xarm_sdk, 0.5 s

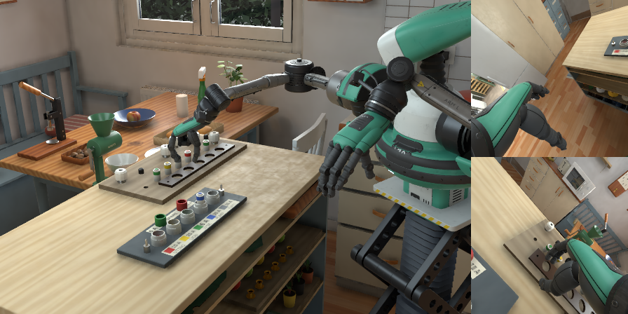R 466 -532 108, -2 -3 -100, 71 -71 1, 40, tips 15 19 125, 23 74 126, 6 74 126, -10 40 66, -22 39 60. L 443 171 298, 0 0 -100, -100 0 0, 96, tips 15 12 123, 21 -106 124, 4 -106 125, -13 -107 122, -28 -104 102. Base. Camera 1106 913 747, -45 -81 -38, -87 50 -2
right.set_servo_cartesian([465.8, -532.4, 107.7, 179.5, 2.2, 44.9])
right.set_gripper_position(355)
right.move_thumb(14.8, 19.0, 124.7)
right.move_index(23.3, 74.3, 125.5)
right.move_middle(5.8, 74.1, 125.5)
right.move_ring(-10.1, 40.0, 66.1)
right.move_little(-21.6, 38.7, 59.7)
left.set_servo_cartesian([443.0, 170.6, 297.8, 180.0, -0.1, -90.0])
left.set_gripper_position(850)
left.move_thumb(15.1, 12.0, 123.1)
left.move_index(21.1, -105.7, 124.2)
left.move_middle(4.0, -106.2, 125.3)
left.move_ring(-12.5, -106.9, 121.5)
left.move_little(-28.1, -104.4, 102.2)
base.move(0.0, 0.0, 0.0)

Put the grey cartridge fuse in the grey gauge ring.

right.set_servo_cartesian([439.6, -639.5, 97.5, 179.5, 0.9, 34.6])
right.set_gripper_position(356)
right.move_thumb(14.6, 19.2, 124.7)
right.move_index(23.3, 74.2, 125.5)
right.move_middle(5.8, 74.2, 125.5)
right.move_ring(-10.2, 40.0, 65.8)
right.move_little(-21.3, 38.6, 59.8)
left.set_servo_cartesian([443.2, 170.6, 297.8, 180.0, 0.0, -90.0])
base.move(0.1, 0.0, 0.0)
